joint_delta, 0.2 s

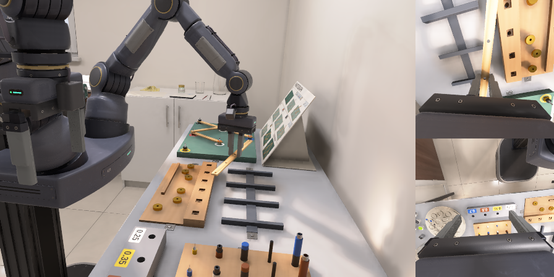R joints 16 -10 -15 113 -21 67 -25, 268 -421 255, 0 0 -100, 0 100 0, 110. L joints -29 50 -25 89 -1 47 86, 516 106 91, 1 0 -100, -96 28 -1, 17. Torso joints 530. Base. Camera 543 -799 430, -12 94 -31, 99 14 4

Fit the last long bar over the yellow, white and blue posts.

R500500500500500500501500 L546448503565466474399483 B500500500
